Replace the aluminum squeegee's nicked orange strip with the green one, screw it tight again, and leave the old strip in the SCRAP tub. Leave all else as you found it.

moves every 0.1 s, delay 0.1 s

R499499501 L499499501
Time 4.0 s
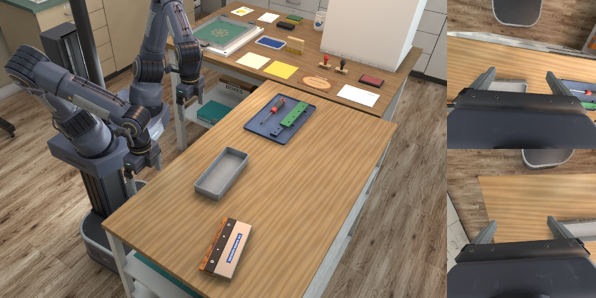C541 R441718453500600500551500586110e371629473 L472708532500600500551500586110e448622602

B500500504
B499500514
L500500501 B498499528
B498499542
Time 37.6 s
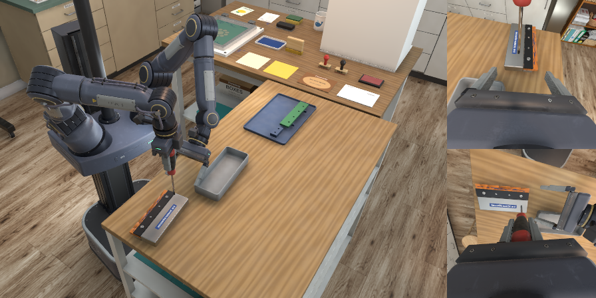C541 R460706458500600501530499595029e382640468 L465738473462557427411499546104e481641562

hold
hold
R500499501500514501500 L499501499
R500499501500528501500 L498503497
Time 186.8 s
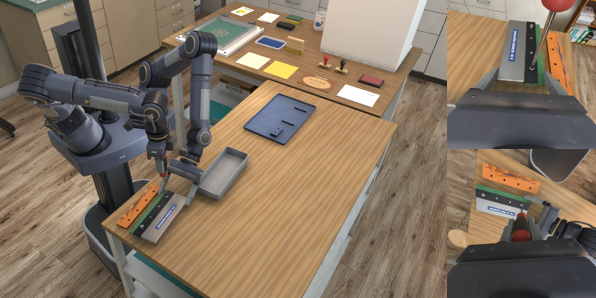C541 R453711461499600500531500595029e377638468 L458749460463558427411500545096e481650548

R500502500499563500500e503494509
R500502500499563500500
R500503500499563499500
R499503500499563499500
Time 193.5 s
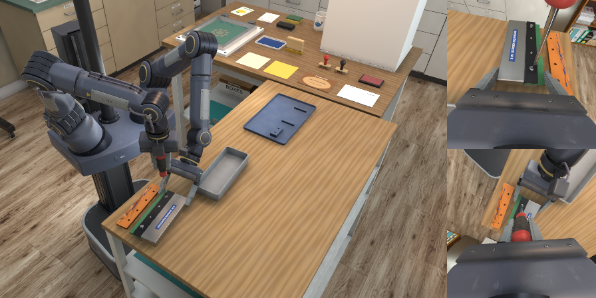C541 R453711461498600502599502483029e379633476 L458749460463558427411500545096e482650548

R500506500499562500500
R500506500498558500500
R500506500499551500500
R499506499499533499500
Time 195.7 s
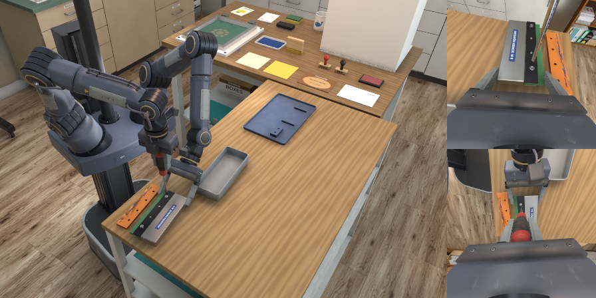C541 R453709460501600501598499479029e378633476 L458749460463558427411499545096e481650548

R502499499499439499500
R502499499499440499500e500509486
R502499499499439499500
R502500499499440499500
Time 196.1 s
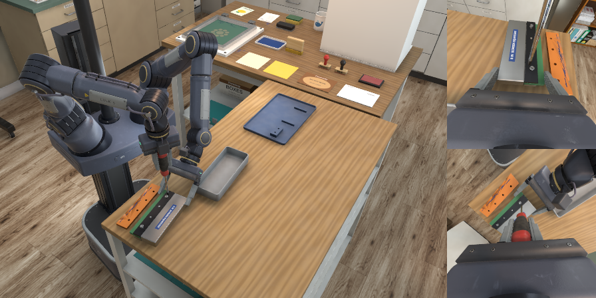C541 R454708459501600501585499552029e377635473 L458749460463558427411499545096e481650548

R502500499499440500500
R503499499499439500500
R503499499499439499500
R503500499499439499500e501512485
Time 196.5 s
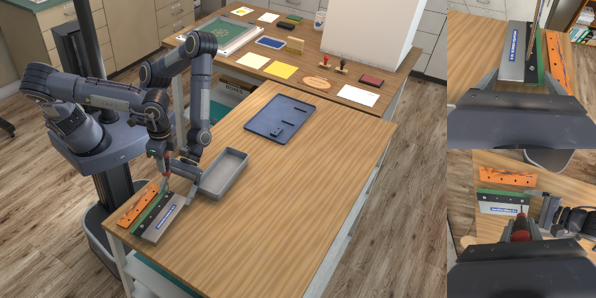C541 R455708459501600501517499599029e378638468 L458749460463558427411499545096e481650548

R503499499499439499500
R503499499499439499500
R504499500499439499500
R503499501499440500500
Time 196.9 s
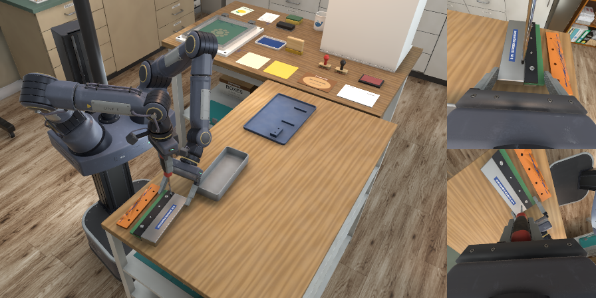C541 R457708458501600501428501570029e378644462 L458749460463558427411500545096e482650548

R504499501499439500500e505515488
R503500500499439499500e504516487
R503500500499440499500
R502499501498440499500
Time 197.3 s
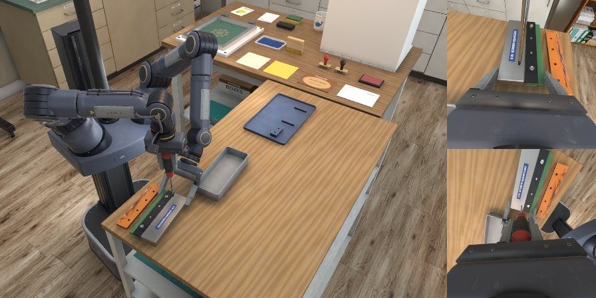C541 R459709457501600501400501502029e379648458 L458749460463558427411500545096e481650548

R502499502499442500500
R500499502499449500500e503513491
R500499501499467500500
R499499502500484500500
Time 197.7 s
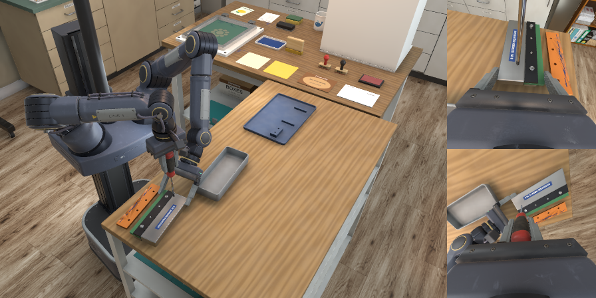C541 R459709458501600500427501432029e380653455 L458749460463558427411500545096e481650548

R500499501500495500500
hold
hold
hold
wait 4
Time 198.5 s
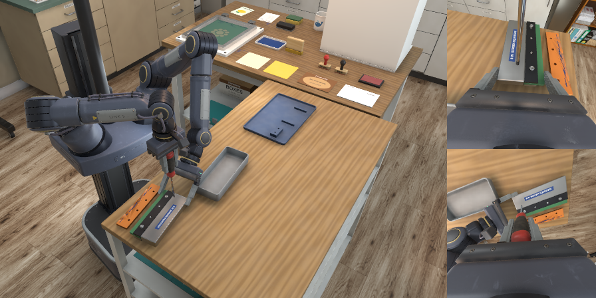C541 R459709458501600500432501426029e380654454 L458749460463558427411500545096e481650548

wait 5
R496499503
R492499504
R486499506
R482500508
R485502507500500501500
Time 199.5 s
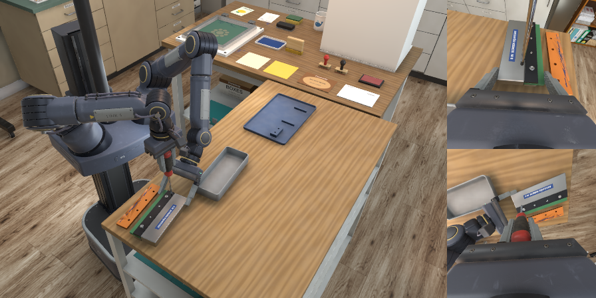C541 R456709459501600500432501426029e376652455 L458749460463558427411500545096e481650548

R492505504
R498507502
R499507501500504500500
R499505501500522500500
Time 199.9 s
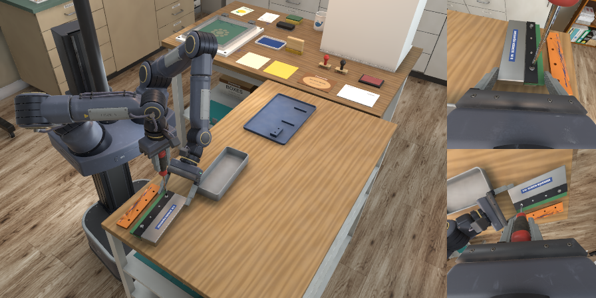C541 R453711461500600500432500426029e374651454 L458749460463558427411500545096e481650548

R500503501500542500500
R500503501501554500500e501492507
R500503501501559500500
R500503501500561500500
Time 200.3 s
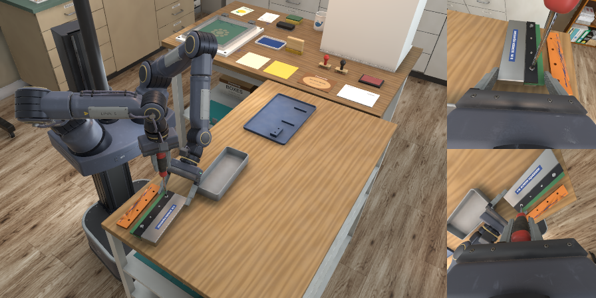C541 R453711461500600500405500468029e374648457 L458749460463558427411500545096e481650548

R500503501500562500500
R500503501500563499500e501490509
R500503501500562499500
R500503501500561499500
